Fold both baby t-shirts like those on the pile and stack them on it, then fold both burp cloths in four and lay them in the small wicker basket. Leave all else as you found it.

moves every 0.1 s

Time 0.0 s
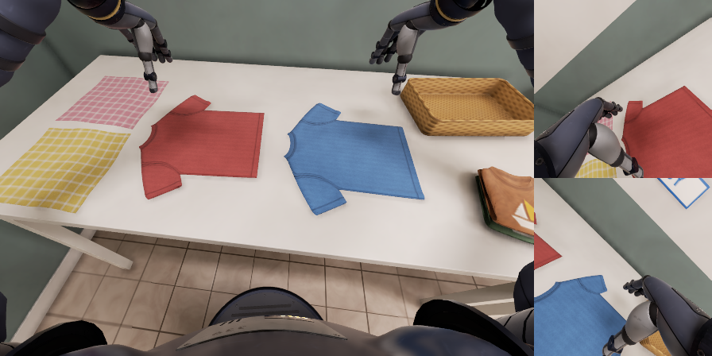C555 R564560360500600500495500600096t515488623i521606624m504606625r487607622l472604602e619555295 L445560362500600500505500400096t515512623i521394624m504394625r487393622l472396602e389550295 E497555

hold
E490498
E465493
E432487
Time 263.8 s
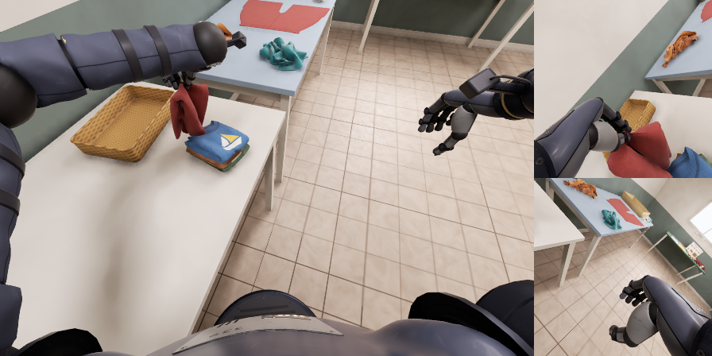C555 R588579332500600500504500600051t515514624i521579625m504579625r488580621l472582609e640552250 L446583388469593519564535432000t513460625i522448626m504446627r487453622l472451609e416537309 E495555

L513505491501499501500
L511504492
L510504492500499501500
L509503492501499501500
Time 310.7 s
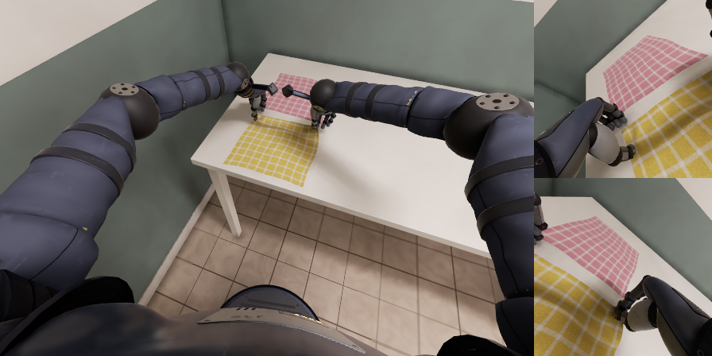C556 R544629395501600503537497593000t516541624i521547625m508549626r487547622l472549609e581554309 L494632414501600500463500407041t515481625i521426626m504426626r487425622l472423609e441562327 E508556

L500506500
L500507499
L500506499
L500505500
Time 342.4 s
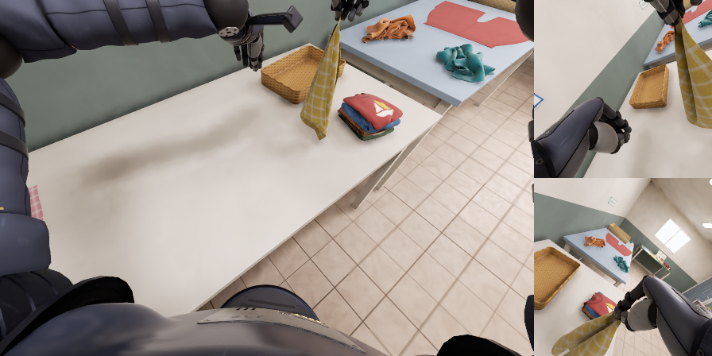C556 R541544386519597515577476559000t515541624i521547625m508549626r487547622l472549609e564511303 L495570383504597524486524404000t514457623i522449626m504450625r487449622l472447609e414528318 E508556

hold
hold
hold
hold
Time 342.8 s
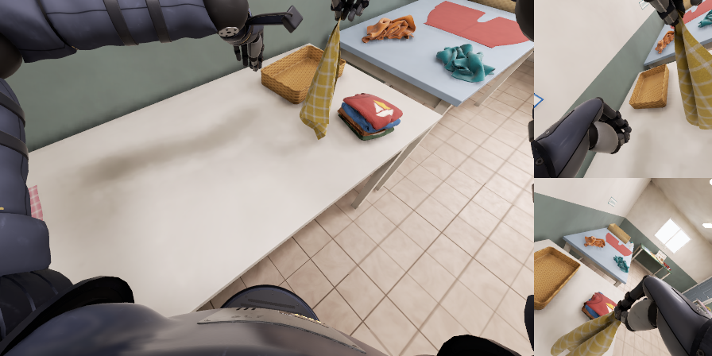C556 R541544386519597515577476559000t515541624i521547625m508549626r487547622l472549609e564511303 L495570383504597524486524404000t514457623i522449626m504450625r487449622l472447609e414528318 E508556

hold
hold
hold
hold
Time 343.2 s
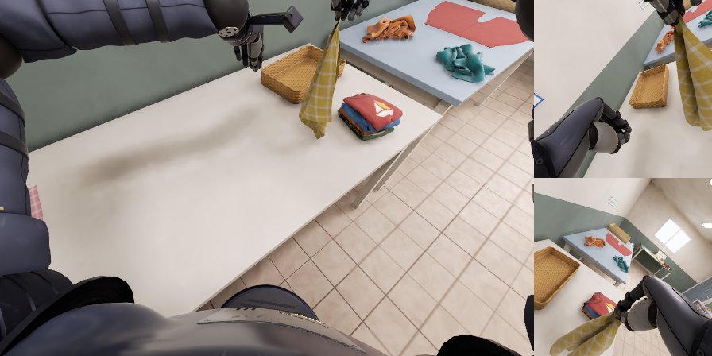C556 R541544386519597515577476559000t515541624i521547625m508549626r487547622l472549609e564511303 L495570383504597524486524404000t514457623i522449626m504450625r487449622l472447609e414528318 E508556

hold
hold
hold
hold
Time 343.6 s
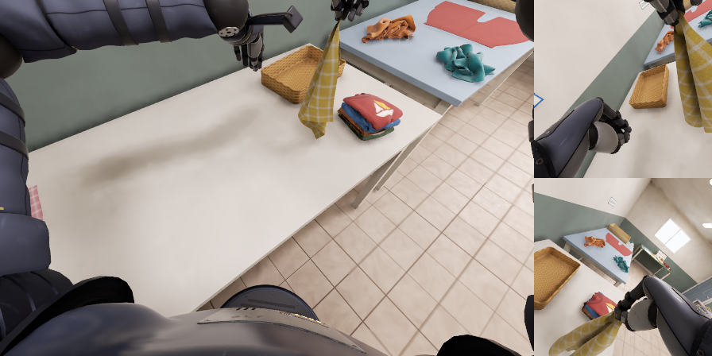C556 R541544386519597515577476559000t515541624i521547625m508549626r487547622l472549609e564511303 L495570383504597524486524404000t514457623i522449626m504450625r487449622l472447609e414528318 E508556

hold
hold
hold
hold
hold
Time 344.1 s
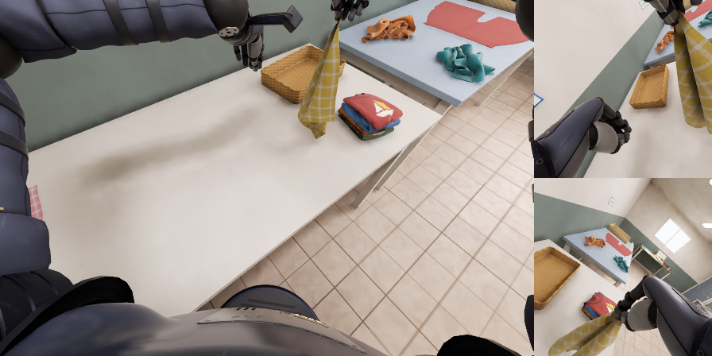C556 R541544386519597515577476559000t515541624i521547625m508549626r487547622l472549609e564511303 L495570383504597524486524404000t514457623i522449626m504450625r487449622l472447609e414528318 E508556

hold
hold
hold
hold
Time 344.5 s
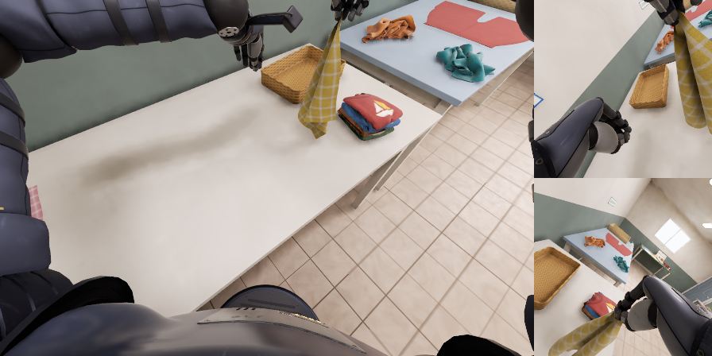C556 R541544386519597515577476559000t515541624i521547625m508549626r487547622l472549609e564511303 L495570383504597524486524404000t514457623i522449626m504450625r487449622l472447609e414528318 E508556

hold
hold
hold
hold
hold
hold
hold
Lt501499499
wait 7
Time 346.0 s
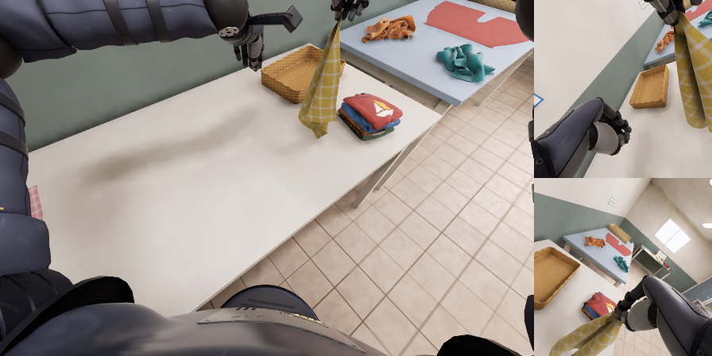C556 R541544386519597515577476559000t515541624i521547625m508549626r487547622l472549609e564511303 L495570383504597524486524404000t514458623i522449625m504450625r487449622l472447609e414528318 E508556

hold
Lt501498500
hold
hold
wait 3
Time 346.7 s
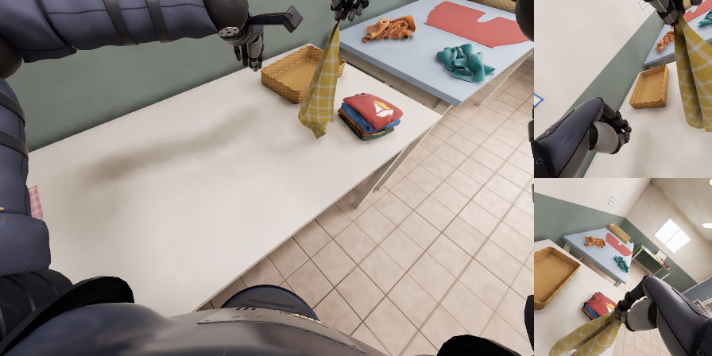C556 R541544386519597515577476559000t515541624i521547625m508549626r487547622l472549609e564511303 L495570383504597524486524404000t514458623i522449625m504450625r487449622l472447609e414528318 E508556

hold
hold
hold
hold
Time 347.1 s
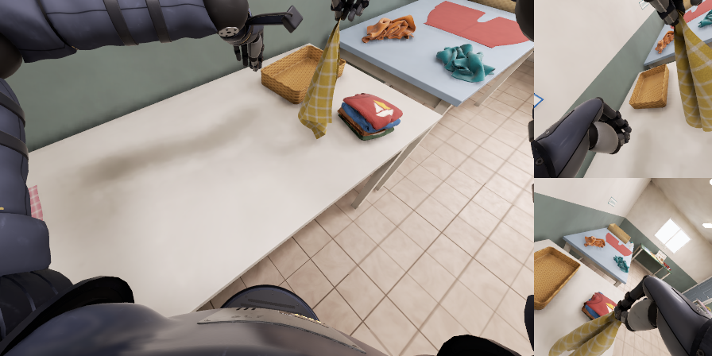C556 R541544386519597515577476559000t515541624i521547625m508549626r487547622l472549609e564511303 L495570383504597524486524404000t514458623i522449625m504450625r487449622l472447609e414528318 E508556

hold
hold
hold
hold
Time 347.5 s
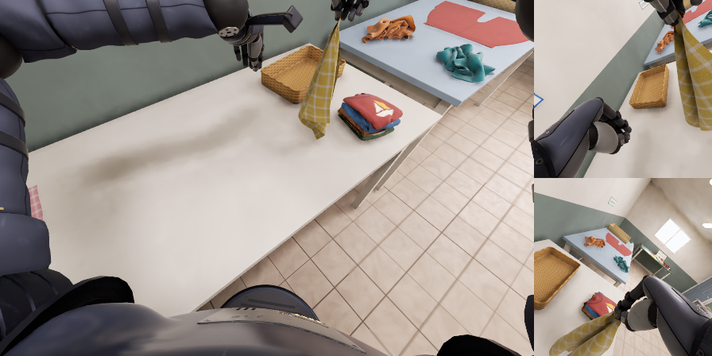C556 R541544386519597515577476559000t515541624i521547625m508549626r487547622l472549609e564511303 L495570383504597524486524404000t514458623i522449625m504450625r487449622l472447609e414528318 E508556

hold
hold
hold
hold
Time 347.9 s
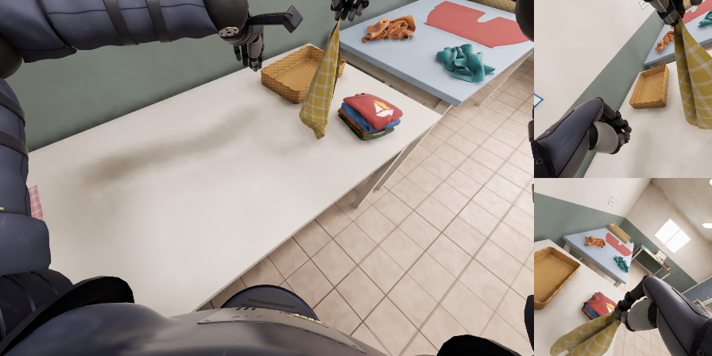C556 R541544386519597515577476559000t515541624i521547625m508549626r487547622l472549609e564511303 L495570383504597524486524404000t514458623i522449625m504450625r487449622l472447609e414528318 E508556

hold
hold
hold
hold
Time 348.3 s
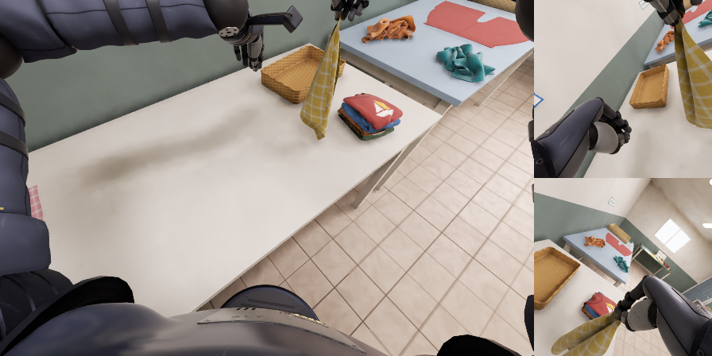C556 R541544386519597515577476559000t515541624i521547625m508549626r487547622l472549609e564511303 L495570383504597524486524404000t514458623i522449625m504450625r487449622l472447609e414528318 E508556

hold
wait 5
R500501500
R500504500
R500507500
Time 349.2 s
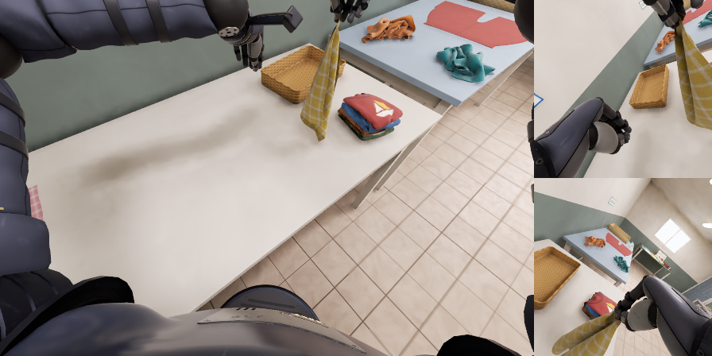C556 R541545386519597515577476559000t515541624i521547625m508549626r487547622l472549609e565511303 L495570383504597524486524404000t514458623i522449625m504450625r487449622l472447609e414528318 E508556

R501508500
R501509500
R500510500
R500510499
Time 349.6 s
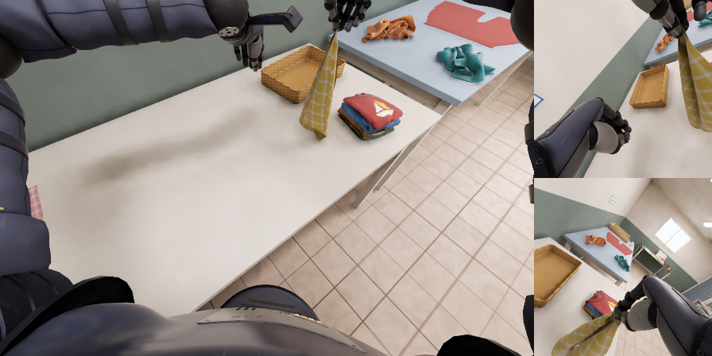C556 R541550386519597515577476559000t515541624i521547625m508549626r487547622l472549609e566513304 L495570383504597524486524404000t514458623i522449625m504450625r487449622l472447609e414528318 E508556

R500510499
R500509500
R500508500
R500507500
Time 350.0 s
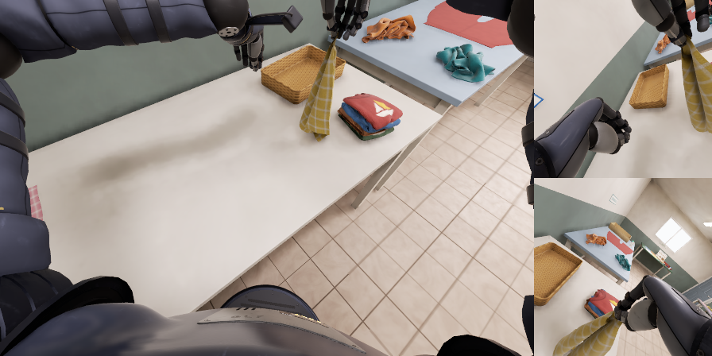C556 R541553386519597515577476559000t515541624i521547625m508549626r487547622l472549609e567514304 L495570383504597524486524404000t514458623i522449625m504450625r487449622l472447609e414528318 E508556

R500505500
hold
hold
R500500499
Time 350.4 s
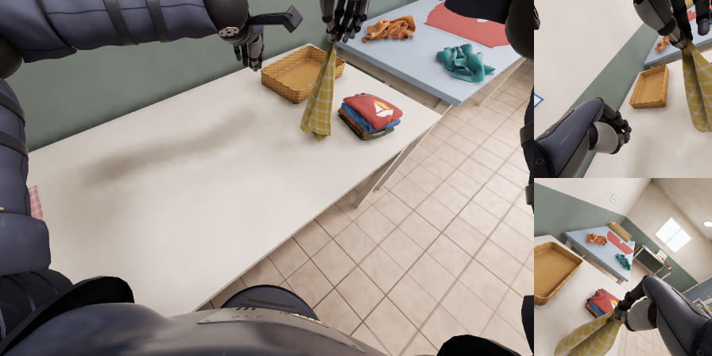C556 R541554387519597515577476559000t515541624i521547625m508549626r487547622l472549609e567515304 L495570383504597524486524404000t514458623i522449625m504450625r487449622l472447609e414528318 E508556

hold
hold
hold
hold
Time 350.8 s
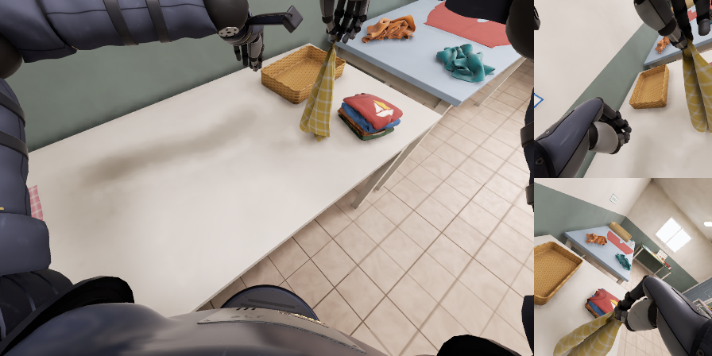C556 R541555386519597515577476559000t515541624i521547625m508549626r487547622l472549609e567515304 L495570383504597524486524404000t514458623i522449625m504450625r487449622l472447609e414528318 E508556

hold
hold
R500500500
hold
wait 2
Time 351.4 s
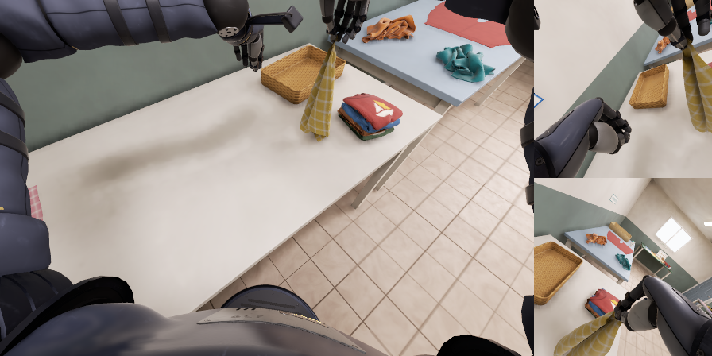C556 R541555386519597515577476559000t515541624i521547625m508549626r487547622l472549609e567515304 L495570383504597524486524404000t514458623i522449625m504450625r487449622l472447609e414528318 E508556

hold
hold
hold
hold
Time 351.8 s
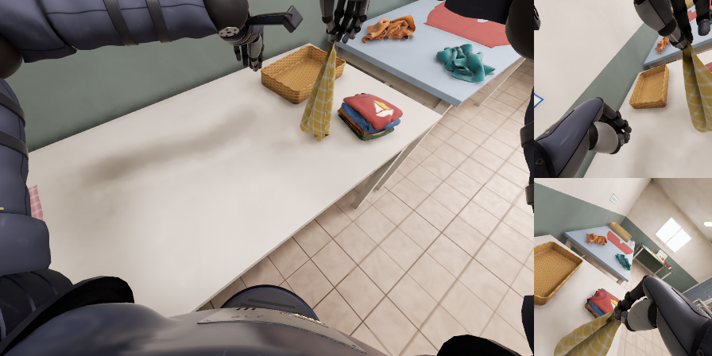C556 R541555386519597515577476559000t515541624i521547625m508549626r487547622l472549609e567515304 L495570383504597524486524404000t514458623i522449625m504450625r487449622l472447609e414528318 E508556

hold
hold
hold
hold
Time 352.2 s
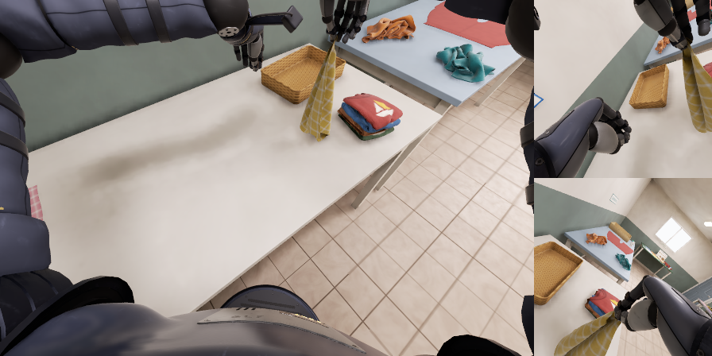C556 R541555386519597515577476559000t515541624i521547625m508549626r487547622l472549609e567515304 L495570383504597524486524404000t514458623i522449625m504450625r487449622l472447609e414528318 E508556

hold
hold
hold
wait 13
L501502495500502501500
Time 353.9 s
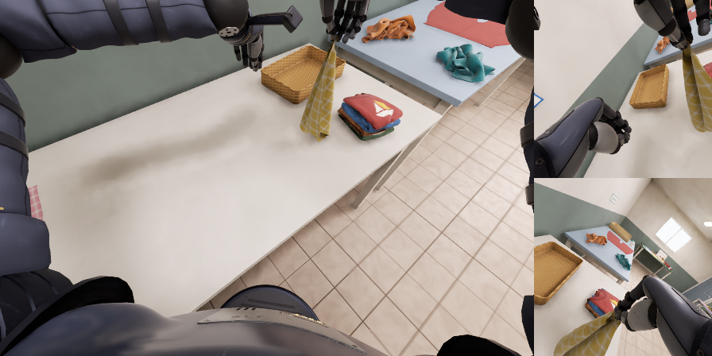C556 R541555386519597515577476559000t515541624i521547625m508549626r487547622l472549609e567515304 L495570383504597524486524404000t514458623i522449625m504450625r487449622l472447609e414528318 E508556

L501504491499503502500t500503500i500497501m500496500r500496501l499496501
L501505488499504503500t500515501i502486502m499485501r500485501l499485501
L502506485499505504500t500525501i501475502m500479502r500481500l500480500
L503507483498506504500t500522500i499479499m501479500r501480500l501480499
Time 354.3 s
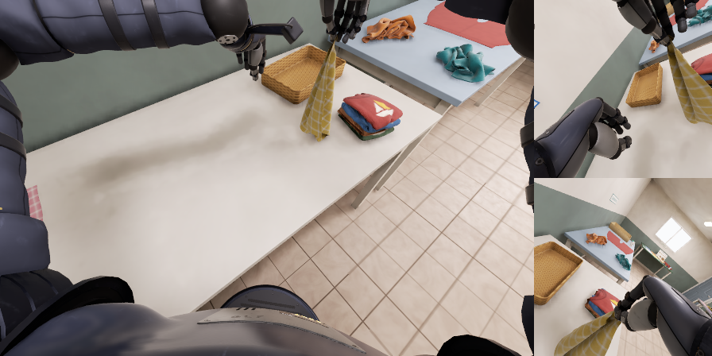C556 R541555386519597515577476559000t515541624i521547625m508549626r487547622l472549609e567515304 L496573378501597523479523405019t514470624i523436627m503437626r487436623l471434610e413528318 E508556

L504508482498507504500t500513500i498487498m501488499r501488499
L505509481499508505500m500494499r500493499
L506510480499508507500
L509510479499508507500t501500500i499500500e506494501
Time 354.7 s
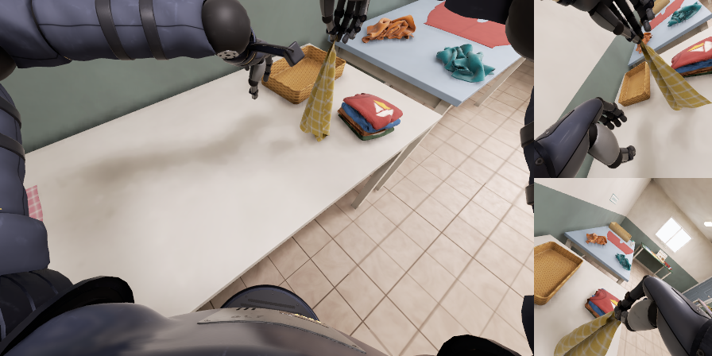C556 R541555386519597515577476559000t515541624i521547625m508549626r487547622l472549609e567515304 L497577370495598521467518408045t514483624i521423626m504424626r487423621l472422609e412528318 E508556

L512510479499509507500i500501500m500499500
L515510480500510508500i500501500
L518511481501510509500
L522512480502510509500
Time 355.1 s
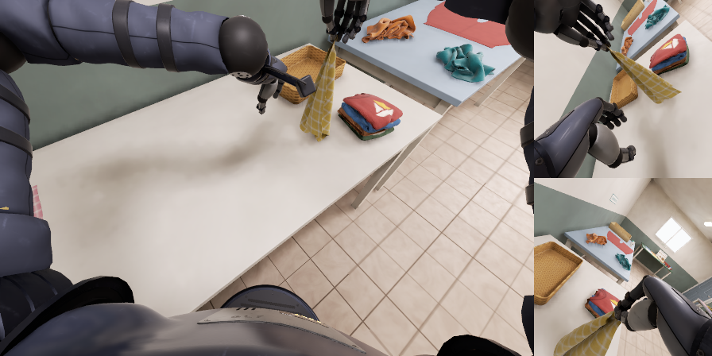C556 R541555386519597515577476559000t515541624i521547625m508549626r487547622l472549609e567515304 L504581361487596523451514414045t515483624i521424626m504424626r487423621l472422609e418526320 E508556

L525512479502510510500
L528511478503511511500
L529511477504511510500e536493506
L529511477505511510500
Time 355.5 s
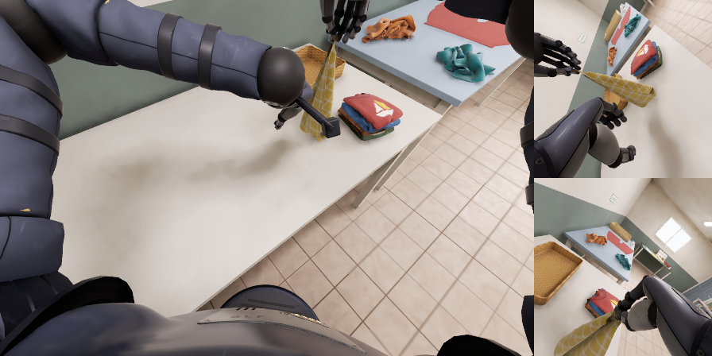C556 R541555386519597515577476559000t515541624i521547625m508549626r487547622l472549609e567515304 L515586351476592530436509424045t515483624i521424626m504424626r487423621l472422609e432524323 E508556

L528511479506511510500
L525512483506510509500
L522512486506510508500
L518512490506509507500
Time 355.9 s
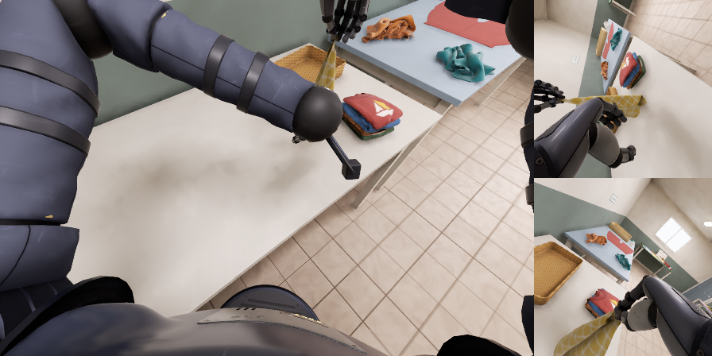C556 R541554386519597515577476559000t515541624i521547625m508549626r487547622l472549609e567515304 L526591344469585543424505435045t515483624i521424626m504424626r487423621l472422609e447524324 E508556

L515512495505508507500
L514513500504507506500e520501499
L515512504504507504500
L516512508504506504500
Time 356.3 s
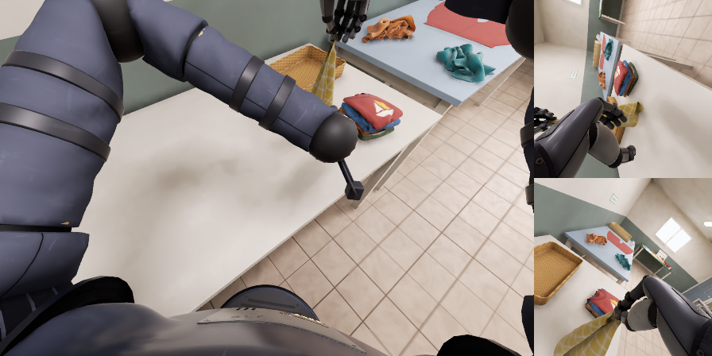C556 R541554386519597515577476559000t515541624i521547625m508549626r487547622l472549609e567515304 L533597344467578553417502445045t515483624i521424626m504424626r487423621l472422609e457525324 E508556

L517512510504505504500
L517511511504505503500
L516510512503504502500
L514509512503503501500e508514502
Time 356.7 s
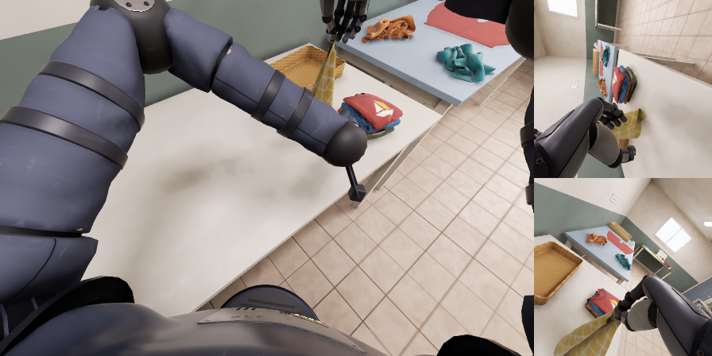C556 R541555386519597515577476559000t515541624i521547625m508549626r487547622l472549609e567515304 L540602349467574559413500451045t515483624i521424626m504424626r487423621l472422609e464529324 E508556

L512508511503503501500e504521504
L510507510502503501500e504519503
L508506509502502501500e502514502
L505503505
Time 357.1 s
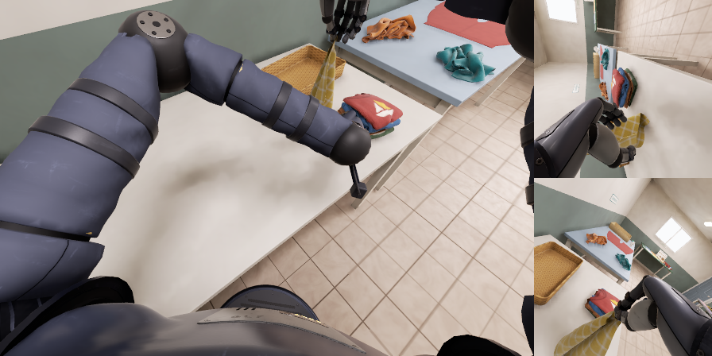C556 R541555386519597515577476559000t515541624i521547625m508549626r487547622l472549609e567515304 L545605354468571563411500454045t515483624i521424626m504424626r487423621l472422609e466537325 E508556

hold
hold
hold
L498501502
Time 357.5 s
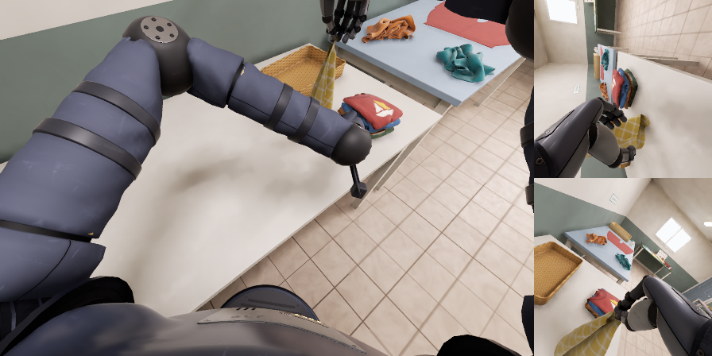C556 R541555386519597515577476559000t515541624i521547625m508549626r487547622l472549609e567515304 L545605354468571563411500454045t515483624i521424626m504424626r487423621l472422609e466538325 E508556

L497502505
L496503508
L495503510
L494504511
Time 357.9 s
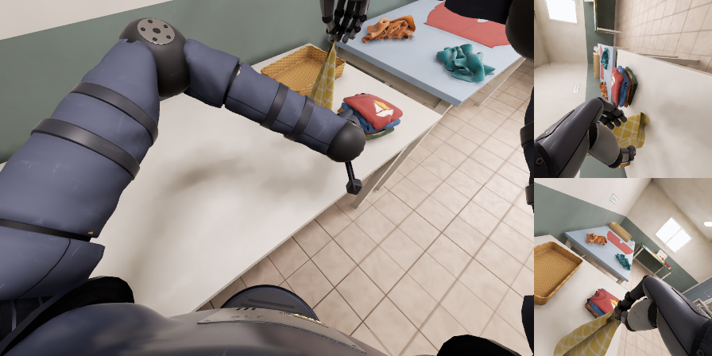C556 R541555386519597515577476559000t515541624i521547625m508549626r487547622l472549609e567515304 L544606358468571563411500454045t515483624i521424626m504424626r487423621l472422609e464539326 E508556

L493504512
L493504513
L494505513
L494505512
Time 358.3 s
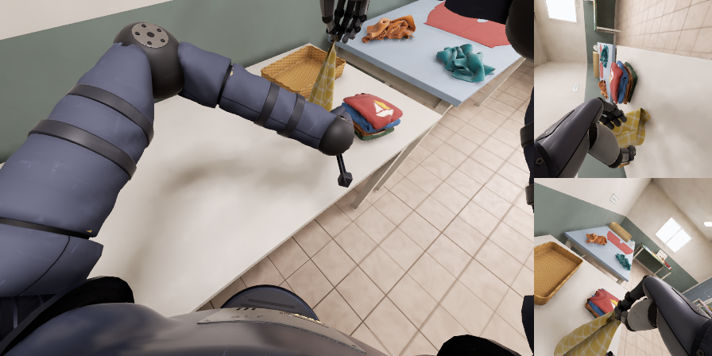C556 R541555386519597515577476559000t515541624i521547625m508549626r487547622l472549609e567515304 L541608363468571563411500454045t515483624i521424626m504424626r487423621l472422609e461540327 E508556

L494503511
L495502508
L497502505
L499501503
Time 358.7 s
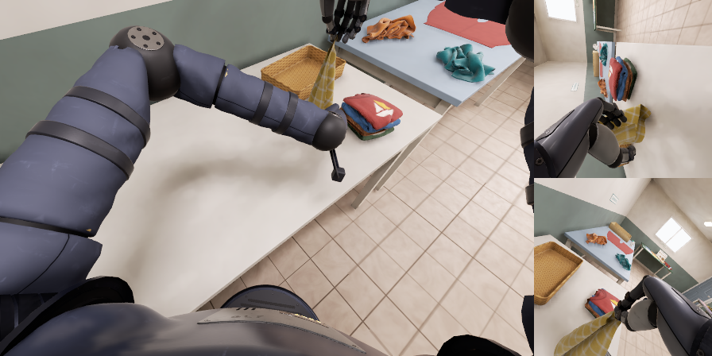C556 R541555386519597515577476559000t515541624i521547625m508549626r487547622l472549609e567515304 L539610367468571563411500454045t515483624i521424626m504424626r487423621l472422609e459541327 E508556

hold
L500500500
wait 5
L501500499
hold
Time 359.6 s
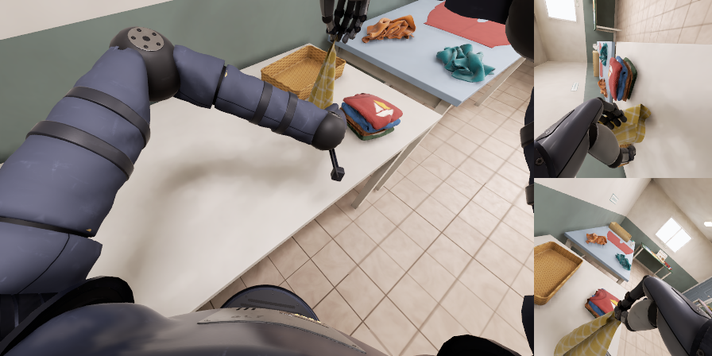C556 R541555386519597515577476559000t515541624i521547625m508549626r487547622l472549609e567515304 L539610367468571563411500454045t515483624i521424626m504424626r487423621l472422609e459541327 E508556

hold
hold
Lt500495500i500505500m500506500r500505500l500505500
hold
Li500506500m500506500r500505500l501505500
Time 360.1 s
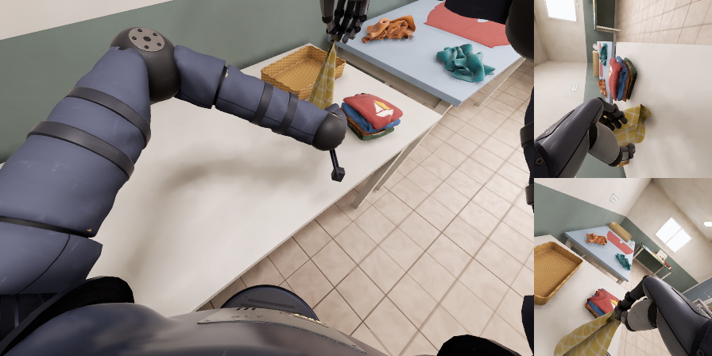C556 R541555386519597515577476559000t515541624i521547625m508549626r487547622l472549609e567515304 L539610367468571563411500454036t515479624i521428626m504429626r487427621l472426609e459541327 E508556

Lt500496500i500506500m500506500r500505500l501505500
Li500506500m500506500r500505500l500505500
Lt500497500i500506500m500506500r500505500l500505500
Lt500496500i500506500m500506500r500505500l500505500
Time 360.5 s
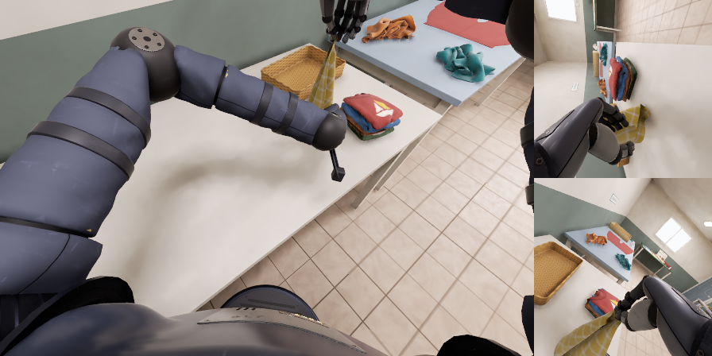C556 R541555386519597515577476559000t515541624i521547625m508549626r487547622l472549609e567515304 L539610367468571563411500454026t515476624i521435626m504436626r487433621l472432609e459541327 E508556

Lt500496500i500506500m500506500r500505500l500505500
Lt500496500i500506500m500506500r500505500l500505500
Lt500496500i500506499m500506499r500505500l500505500
Lt500496500i500506499m500506499r500505500l500505500
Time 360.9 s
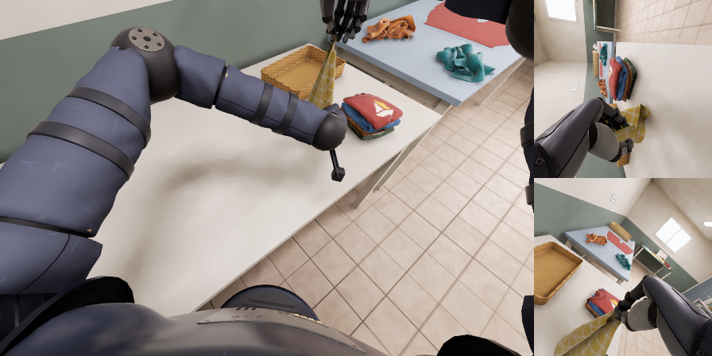C556 R541555386519597515577476559000t515541624i521547625m508549626r487547622l472549609e567515304 L539610367468571563411500454013t515471624i521443625m504444625r487440621l472439609e459541327 E508556

Lt500495500i500505500m500506500r500505500l500505500
Lt500495500i500504500m500505500r500505500l500506500
Lt500495500i500504500r500505500l500506500
Lt500495500i500505500m500504500r500505500l500506500
